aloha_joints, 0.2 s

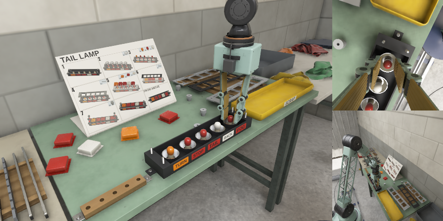R joints 11 20 134 0 26 -74, 536 -103 54, 1 0 -100, -89 46 -1, 34. Torso joints 25. Base. Camera 606 619 444, 19 -86 -46, -98 -19 -5
[0.200, 0.353, 2.333, -0.002, 0.450, -1.292, 0.19, 0.025, 0.000, 0.000, 0.000]

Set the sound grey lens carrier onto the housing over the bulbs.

[0.203, 0.329, 2.323, -0.002, 0.483, -1.295, 0.19, 0.025, 0.000, 0.000, 0.000]
